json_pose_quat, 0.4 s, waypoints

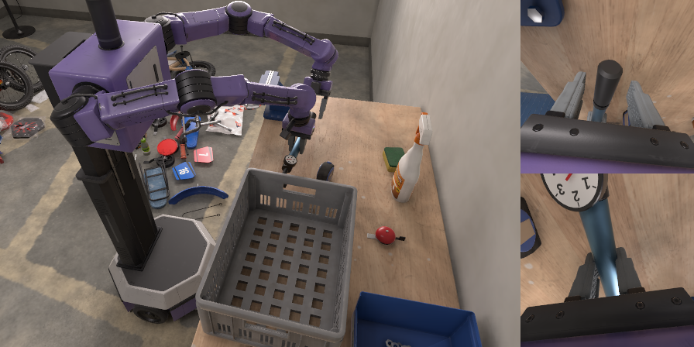R 581 72 940, 1 8 -100, -98 18 0, 26. L 612 245 963, -7 -41 -91, 98 -18 0, 58. Camera 636 -858 1742, -13 69 -71, 98 20 1
{"right": {"position": [0.581, 0.072, 0.940], "rotation": [0.032, -0.641, 0.766, 0.028], "gripper": 0.026}, "left": {"position": [0.612, 0.245, 0.963], "rotation": [0.139, 0.750, 0.626, -0.165], "gripper": 0.058}}

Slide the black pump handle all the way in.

{"right": {"position": [0.582, 0.062, 1.023], "rotation": [0.032, -0.641, 0.766, 0.029], "gripper": 0.000}, "left": {"position": [0.624, 0.317, 1.012], "rotation": [0.140, 0.747, 0.628, -0.164]}}
